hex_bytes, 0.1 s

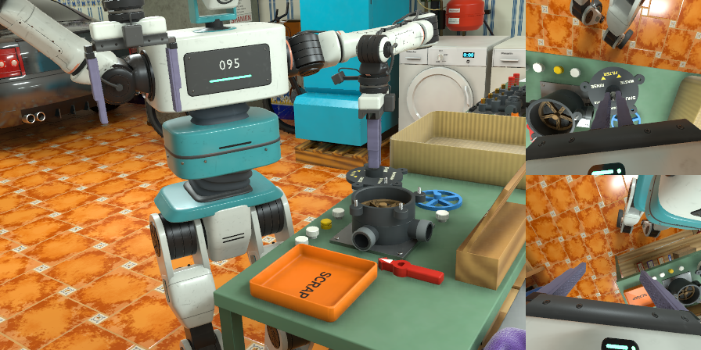R -247 220 1021, 0 100 0, 92 0 40, 128. L 231 425 1227, 0 100 0, 35 0 94, 13. Camera 528, -2 34 94, 100 7 0

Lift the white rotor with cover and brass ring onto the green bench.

8008008008008008000008067FE869800800800FF7
